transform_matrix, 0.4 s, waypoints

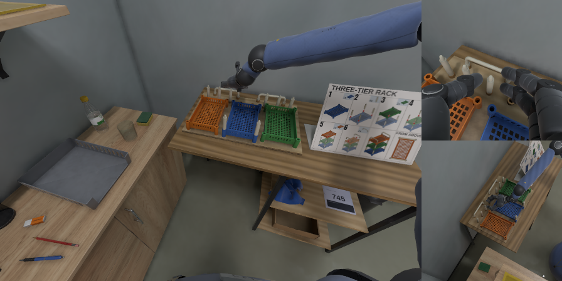R 1012 -172 152, 81 4 -58, 5 -100 1, 30, tips 0 -27 176, 15 25 178, -15 25 178. Base. Camera 138 -8 628, 69 -3 -72, -5 -100 0
matrix: 0.580 0.055 0.813 1.012 0.042 -0.998 0.037 -0.172 0.813 0.012 -0.582 0.152; gripper: 0.030; thumb: 0.000 -0.027 0.176; index: 0.015 0.025 0.178; middle: -0.015 0.025 0.178
base: 0.000 0.000 0.000

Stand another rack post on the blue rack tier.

matrix: 0.573 0.072 0.816 1.033 0.044 -0.997 0.057 -0.168 0.818 0.003 -0.575 0.144; gripper: 0.029
